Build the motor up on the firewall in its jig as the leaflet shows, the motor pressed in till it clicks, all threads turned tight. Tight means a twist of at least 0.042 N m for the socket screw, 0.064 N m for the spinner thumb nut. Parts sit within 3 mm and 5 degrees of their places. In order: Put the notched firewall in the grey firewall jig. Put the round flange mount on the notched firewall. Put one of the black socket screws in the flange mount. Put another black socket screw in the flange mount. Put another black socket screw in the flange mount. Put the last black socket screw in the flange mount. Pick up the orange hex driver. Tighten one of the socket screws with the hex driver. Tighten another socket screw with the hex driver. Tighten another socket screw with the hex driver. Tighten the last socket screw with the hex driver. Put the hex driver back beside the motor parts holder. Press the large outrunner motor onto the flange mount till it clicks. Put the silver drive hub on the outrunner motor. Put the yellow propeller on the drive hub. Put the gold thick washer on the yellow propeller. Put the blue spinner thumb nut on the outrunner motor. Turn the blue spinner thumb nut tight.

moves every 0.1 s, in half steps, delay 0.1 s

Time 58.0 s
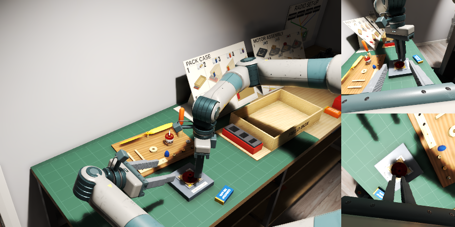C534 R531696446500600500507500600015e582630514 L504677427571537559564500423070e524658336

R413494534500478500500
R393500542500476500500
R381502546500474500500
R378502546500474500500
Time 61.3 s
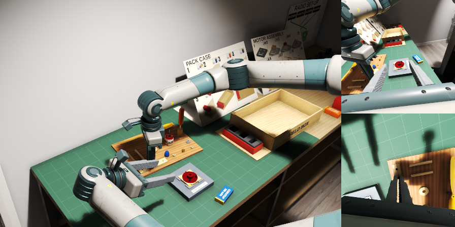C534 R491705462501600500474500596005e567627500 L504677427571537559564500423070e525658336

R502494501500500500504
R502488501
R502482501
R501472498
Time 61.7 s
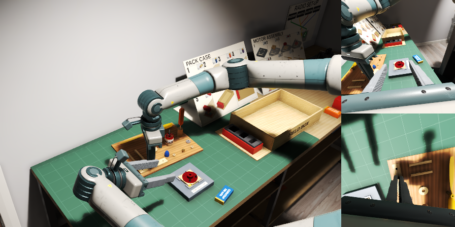C534 R491704462501600500474501596005e567627500 L504677427571537559564500423070e525658336

R501462498
R501462498
hold
hold
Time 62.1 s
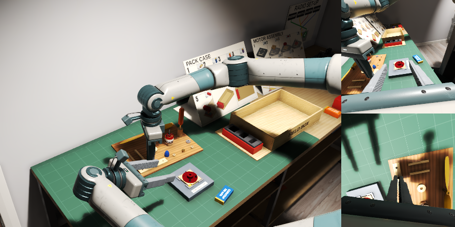C534 R491699462500600500474500596005e566624501 L504677427571537559564500423070e525658336

hold
R501496498
hold
hold
hold
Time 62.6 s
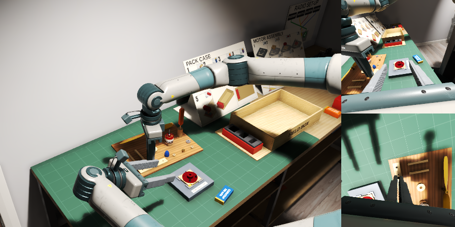C534 R491699462501600500474501596005e566624501 L504677427571537559564500423070e525658336

hold
R511496498500484500500
R521496494500470500500
R535492490500458500500
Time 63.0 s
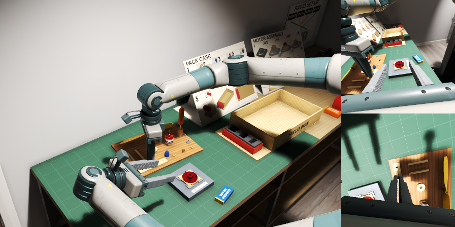C534 R491699462501600500471501596005e567624501 L504677427571537559564500423070e525658336

R547490488500452500500
R555488486500450500500
R560488485500450500500
R563488482498450499500
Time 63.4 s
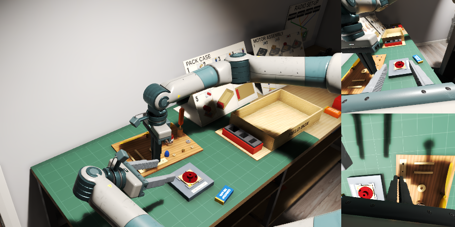C534 R497697460500600500448500585005e570623506 L504677427571537559564500423070e525658336

R564488483498450499500
R564488483498450499500
R564488483500450500500
R564488483500450500500
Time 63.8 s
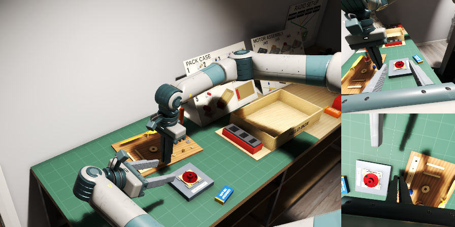C534 R507696458500600500427500569005e574622511 L504677427571537559564500423070e524658336

R564488483500450500500
R564488483498450499500
R564488483499450497500
R562488483499450497500
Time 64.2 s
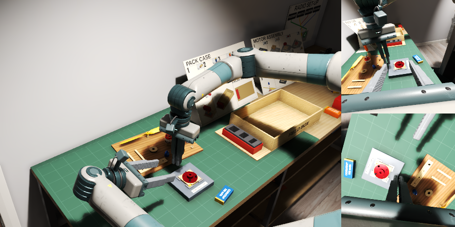C534 R516695455500600500412500547005e578621514 L504677427571537559564500423070e524658336

R557490483501450498500e512488515
R550492485500450500500e510486514
R541494489500452500500
R527504492498464499500
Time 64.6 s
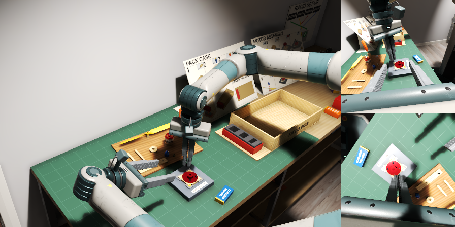C534 R525693453500600500403500522005e580619517 L504677427571537559564500423070e524658336

R516512494
R509518497
R504516498
hold
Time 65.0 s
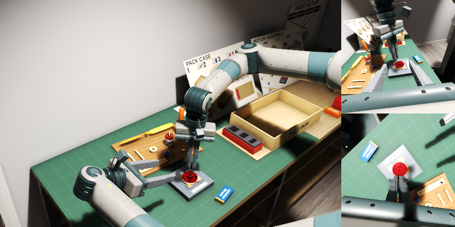C534 R527695452501600499401501510005e581620517 L504677427571537559564500423070e524658336

hold
hold
hold
R499502502
R496506502
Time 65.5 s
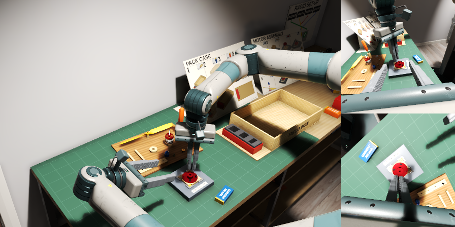C534 R527696452501600499401501510005e581621517 L504677427571537559564500423070e524658336

R496510502
R498512499
R501512498
R501510498
